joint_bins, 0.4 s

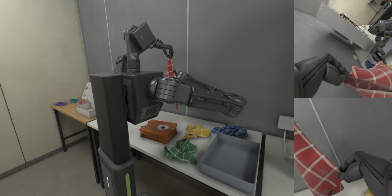R joints 68 36 -64 139 26 -75 130, 448 33 368, 25 85 -47, 97 -25 5, 0, tips 14 30 105, 18 42 105, 5 42 106, -11 38 102, -23 40 92. L joints 128 53 -88 92 127 -65 -29, 498 148 568, 33 -19 -92, -27 92 -29, 0, tips 12 -31 104, 18 -40 105, 3 -41 107, -11 -38 102, -24 -40 92. Torso joints 742. Base. Camera -357 -608 547, 60 76 -25, 77 -63 -6

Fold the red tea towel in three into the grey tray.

189 133 111 113 190 114 109 1 128 128 128 128 128 128 128 128 128 128 128 128 128 128 128 139 134 112 136 103 131 175 0 128 128 128 128 128 128 128 128 128 128 128 128 128 128 128 128 128 128 128
